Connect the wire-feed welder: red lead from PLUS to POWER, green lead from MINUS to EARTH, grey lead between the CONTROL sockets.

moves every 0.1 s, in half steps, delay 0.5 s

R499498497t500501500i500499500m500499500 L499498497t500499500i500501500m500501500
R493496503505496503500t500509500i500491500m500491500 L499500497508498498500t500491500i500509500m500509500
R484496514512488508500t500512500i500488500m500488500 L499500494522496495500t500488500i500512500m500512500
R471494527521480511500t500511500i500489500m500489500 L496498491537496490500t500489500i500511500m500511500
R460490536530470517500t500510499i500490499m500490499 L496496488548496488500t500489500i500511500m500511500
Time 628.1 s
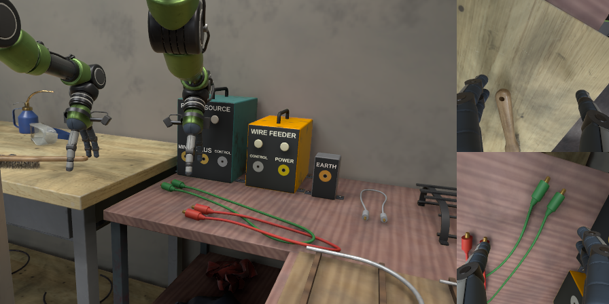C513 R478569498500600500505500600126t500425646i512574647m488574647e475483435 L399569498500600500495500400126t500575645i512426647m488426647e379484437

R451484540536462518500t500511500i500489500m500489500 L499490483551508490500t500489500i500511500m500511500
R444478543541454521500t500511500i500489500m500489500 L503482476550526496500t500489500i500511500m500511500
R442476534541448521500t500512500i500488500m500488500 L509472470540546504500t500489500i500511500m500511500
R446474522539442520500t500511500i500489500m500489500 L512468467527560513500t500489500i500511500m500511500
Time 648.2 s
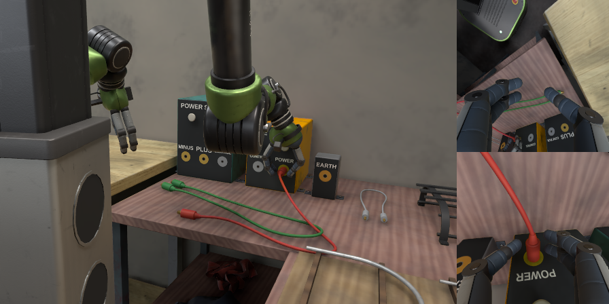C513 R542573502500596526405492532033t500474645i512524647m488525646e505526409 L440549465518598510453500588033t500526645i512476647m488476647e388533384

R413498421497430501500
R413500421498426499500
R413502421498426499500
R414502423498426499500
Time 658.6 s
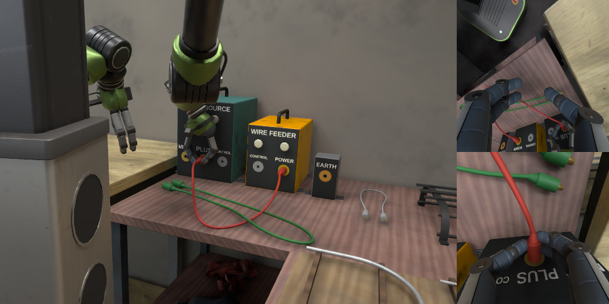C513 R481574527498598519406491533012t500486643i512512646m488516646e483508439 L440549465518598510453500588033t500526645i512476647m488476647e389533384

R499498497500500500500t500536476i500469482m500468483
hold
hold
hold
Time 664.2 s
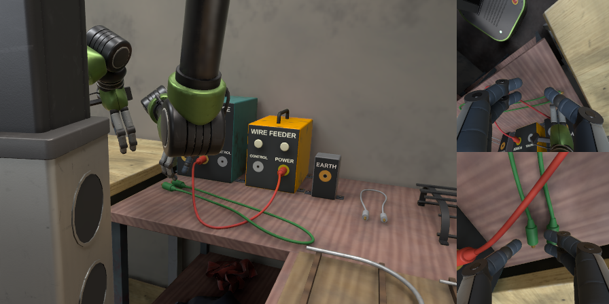C513 R467581510497599517436511424033t500474645i512525647m488524647e486528406 L440549465518598510453500588033t500526645i512476647m488476647e388533384

hold
Rm500502501
R502510497
R497508498t500500501
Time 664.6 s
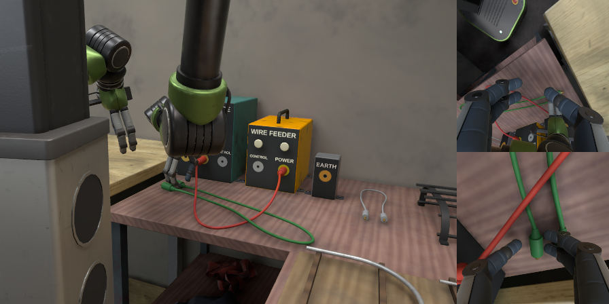C513 R469586511498598519435513425033t500474645i512525647m488523646e486527406 L440549464518598510453500588033t500526645i512476647m488476647e388533384

R486504500m500502501
R480504502m500503501
R486504500t500501500m500502500
R497504493t500502500
R508504484t500501500
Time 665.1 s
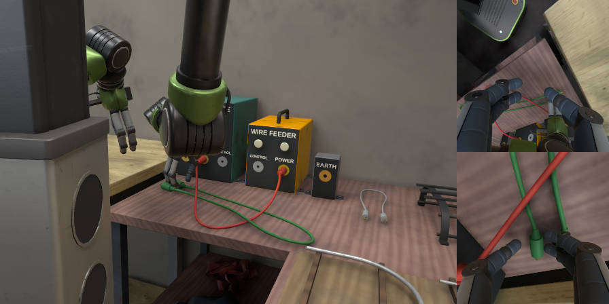C513 R469587511498598519435513425033t500474645i512525647m488523646e486527406 L440549464518598510453500588033t500526645i512476647m488476647e388533384

R509504482t500500499
R507504485
hold
hold
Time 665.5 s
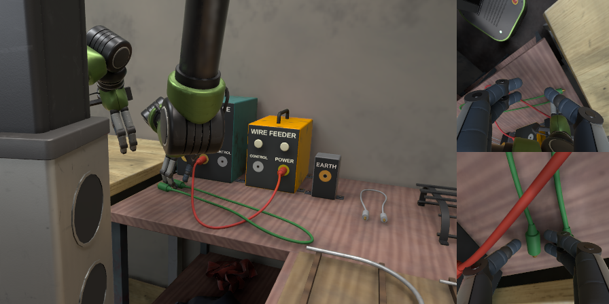C513 R466587512497598518435512425034t500474646i512524647m488524647e485527407 L440549465518598510453500588033t500526645i512476647m488476647e389533384

hold
R507502493498500503500t500504500i500495500m500495500
R510504492495500508500
Rt500504500i500495500m500495500
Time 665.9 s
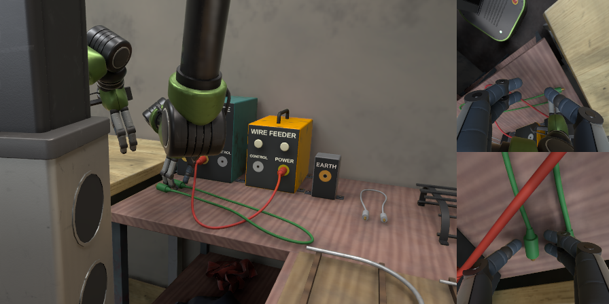C513 R467587510497598517436511424033t500474645i512524647m488525647e486528406 L440549465518598510453500588033t500526645i512476647m488476647e388533384

R504498493t500504500i500495500m500495500
R498482499499504502500t500504500i500495500m500495500
R488464504499510502500t500504500i500495500m500495500
R479446510501524503500t500504500i500495500m500495500
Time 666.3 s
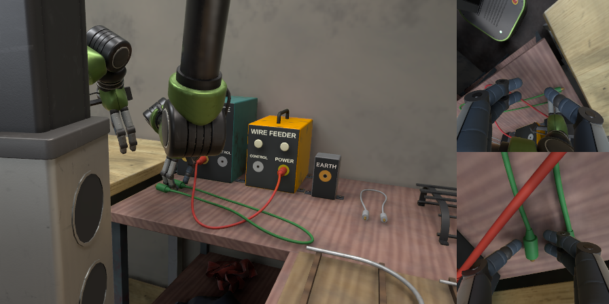C513 R467588510496599516436510424031t500475645i512523647m488523647e486528406 L440549465518598510453500588033t500526645i512476647m488476647e388533384

R473434516501542503500t500504500i500495500m500495500
R474438519496558507500t500504500i500495500m500495500
R479450522492566512500t500504500i500495500m500495500
R486466522494570517500t500504500i500495500m500495500
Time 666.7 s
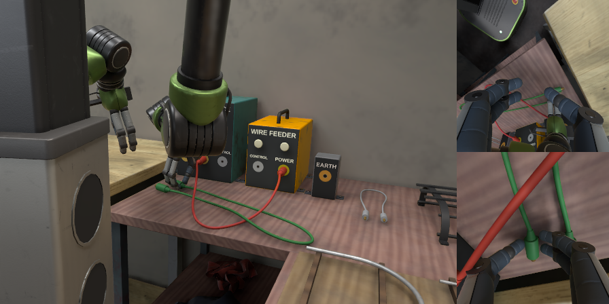C513 R468586510494599515435507424020t500480645i512517647m488517647e486528406 L440549465518598510453500588033t500526645i512476647m488476647e388533384

R493478522493570522500t500504500i500495500m500495500
R497488519495570523500t500504500i500495500m500494500
R499492521497570524500t500504500
R499496521498568525500t500504500
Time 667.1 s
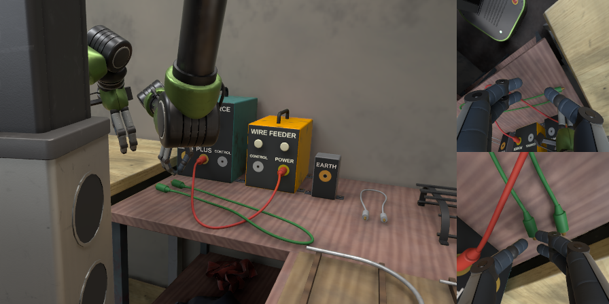C513 R464576513495599515418505443010t500484645i512511647m488512647e483525412 L440549464518598510453500588033t500526645i512476647m488476647e388533384

R499498523499566523500t500504501
R500498526499558521500t500502500
R505500529499548516500t500510495i500491496m500491496
R508500531500532512500t500523486i500481490m500481490
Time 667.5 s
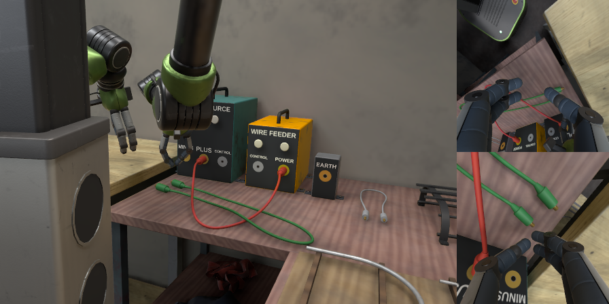C513 R462573517489598516402491482000t500489645i512506647m488506647e480519422 L440549465518598510453500588033t500526645i512476647m488476647e388533384

R509500530500518507500t500536471i500469479m500469479
R508498521t500531477i500474483m500474483
R504498509502504501500t500521485i500481488m500481488
Rt500506496i500494497m500494497
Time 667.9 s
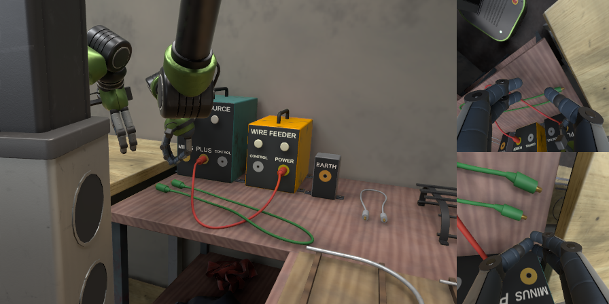C513 R462573522482596521404478520000t500493646i512504647m488504647e480514430 L440549465518598510453500588033t500526645i512476647m488476647e388533384

R499498497t500501500i500500501m500500501
Rt500497502i500503503m500503503
Rt500491505i500507505m500507505
Rt500487506i500510506m500510506
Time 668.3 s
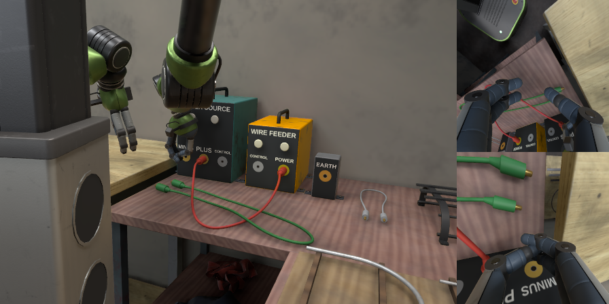C513 R463573527481595523408474531000t500508636i512491639m488491639e480510436 L440549465518598510453500588033t500526645i512476647m488476647e388533384

Ri500510505m500510505
Rt500488505i500510505m500511505
Ri500511505
Rt500488504
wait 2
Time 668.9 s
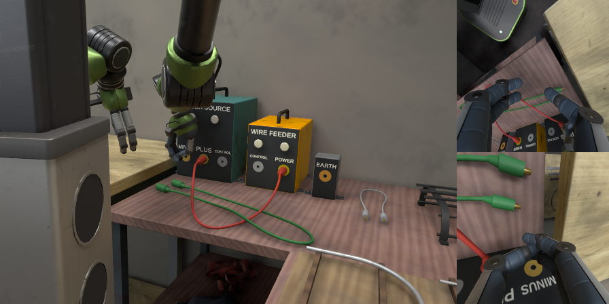C513 R463573527481595524409474531000t500504639i512494643m488493643e480510436 L440549465518598510453500588033t500526645i512476647m488476647e388533384

Rt500489504i500511506m500511506
hold
Rt500490503
Rt500490503
Rt500490503
R500498496500498500500t500489503i500514506m500514506
R500498493500492500500t500483504i500521508m500521508
R499498490501484498500t500474504i500531508m500530508
R499500487502476497500t500470504i500530507m500537508
R497500482502470494500t500470505i500537509m500537509
R500502478502464494500
R500502478502462494500t500471507i500535512m500535512
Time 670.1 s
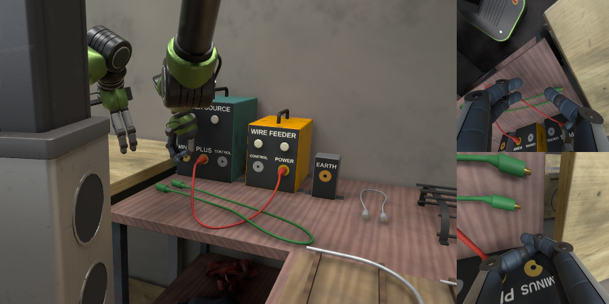C513 R463573527481595524408474531000t500502637i512491642m488491642e480510436 L440549465518598510453500588033t500526645i512476647m488476647e388533384

R501502479503460492500i500536513
R501502479504458493500t500471507i500536513m500536513
R503504481504456493500
R505504482504456493500t500490502i500515502m500515502
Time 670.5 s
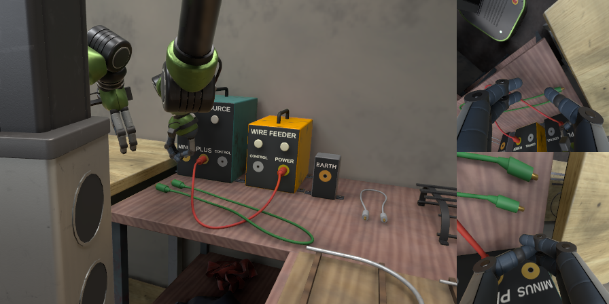C513 R463573525480595522405476519000t500498634i512491637m488491638e480512433 L440549465518598510453500588033t500526645i512476647m488476647e388533384

R505504482503458492500t500498502m500505499
R505504482503458492500t500501502i500501498m500501498
R506506483503458492500t500502503
R506506483502458494500t500502502i500499499m500499499
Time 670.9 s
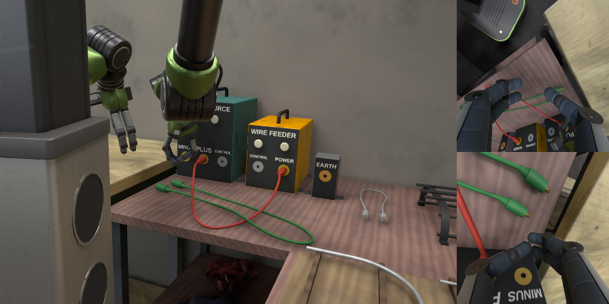C513 R463574522479596518402479495015t500480639i512512647m488513647e481516428 L440549465518598510453500588033t500526645i512476647m488476647e388533384

R508506484503458495500t500502502
R508506484503458495500
R508508484504458493500
R507506485503460492500i500499499
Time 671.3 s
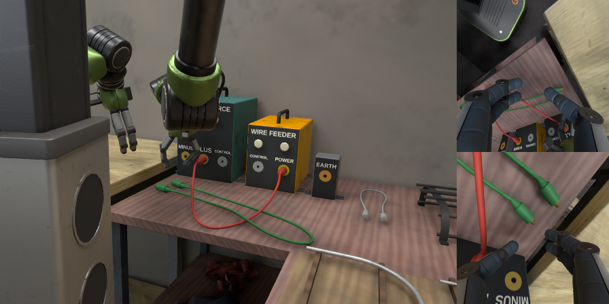C513 R463575519479597514406484470039t500470642i512526649m488527649e483520422 L440549464518598510453500588033t500526645i512476647m488476647e388533384

R506506487502466494500t500501500m500499499
R506504490503472495500
R505504492502478497500t500501501
R504502493501484498500t500501501
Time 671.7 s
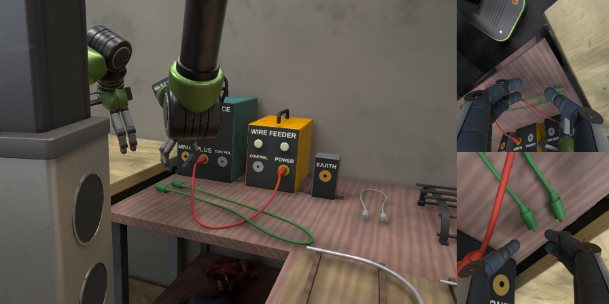C513 R464576516480597510417488446036t500472644i512526648m488526648e484522418 L440549465518598510453500588033t500526645i512476647m488476647e388533384

R502500497501490498500
hold
R499498497
hold
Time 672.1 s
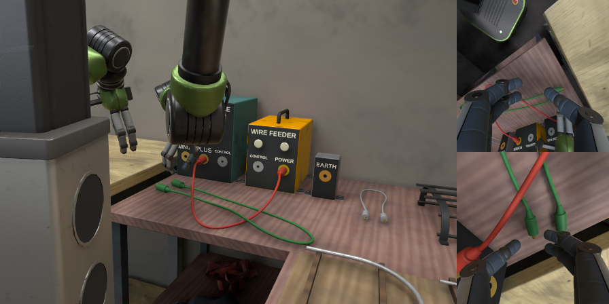C513 R466577514482598507430492429034t500473644i512525647m488525647e486524414 L440549464518598510453500588033t500526645i512476647m488476647e388533384

hold
R493518496
R490538494499500502500
R489550495
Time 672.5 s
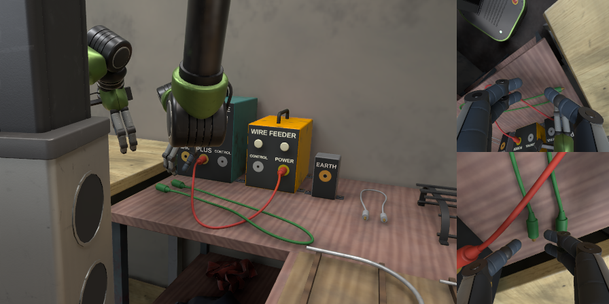C513 R466578513483598506435493424033t500474645i512525647m488525647e486525413 L440549465518598510453500588033t500526645i512476647m488476647e388533384

R490548496
R492534490
R495518482
R500508478
R503502476
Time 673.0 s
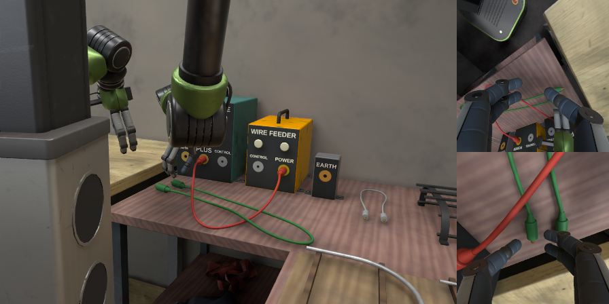C513 R465581513482598506435493424033t500474645i512525647m488525647e486525413 L440549464518598510453500588033t500526645i512476647m488476647e388533384

R511502479
R518504483
R516504489
hold
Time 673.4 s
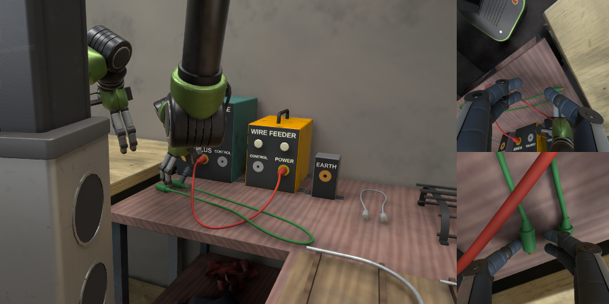C513 R464587512482598505435492424033t500474645i512525647m488525647e486525412 L440549465518598510453500588033t500526645i512476647m488476647e388533384

R505502496
hold
hold
hold
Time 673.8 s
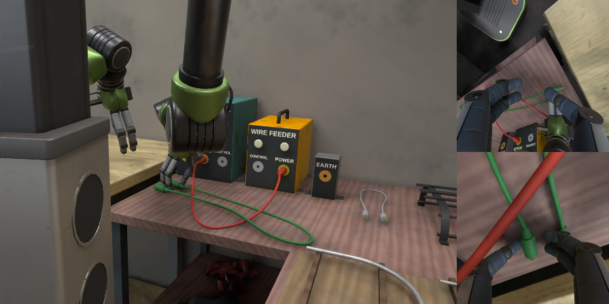C513 R465588508482598506435492424033t500474645i512524647m488525647e487527409 L440549464518598510453500588033t500526645i512476647m488476647e388533384

R505502496t500504501i500495500m500495500
hold
Rt500504500i500495500m500495500
R502500497t500506500i500495500m500495500
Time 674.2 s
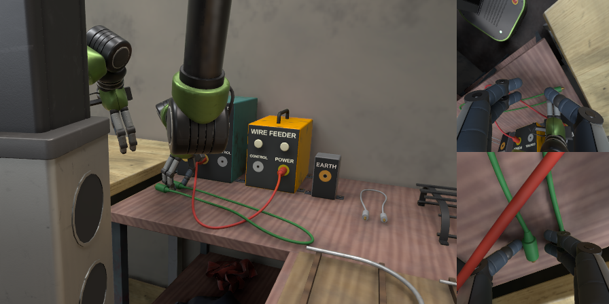C513 R466588508482598506436493424032t500475645i512524647m488525647e488527408 L440549465518598510453500588033t500526645i512476647m488476647e388533384

R497484501500504500500t500506500i500495500m500495500
R491462506500510500500i500495500m500495500
R481442514502524501500t500501500i500495500m500499500
R472432511502540501500t500499500i500495500m500501500
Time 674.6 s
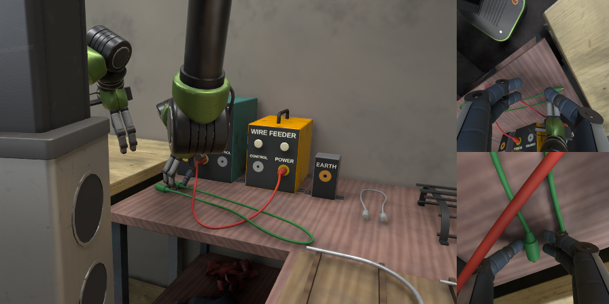C513 R467588508482598506436493424026t500478646i512521647m488521647e488527408 L440549465518598510453500588033t500526645i512476647m488476647e388533384

R461436475499548502500i500495500
R452444434498548503500i500495500
R448454400497542505500i500495500
R447462386496538507500i500495500
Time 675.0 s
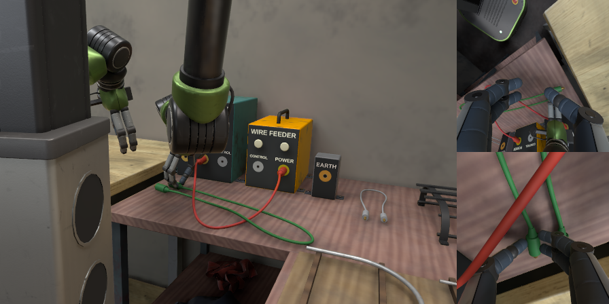C513 R466585509482598506433493426015t500484646i512516647m488516647e487527408 L440549465518598510453500588033t500526645i512476647m488476647e388533384

R459474405497532505500i500495500
R477486443t500518492i500488494m500486495
Rt500504500i500497500m500496500
R499500494497502501500t500504500m500496500
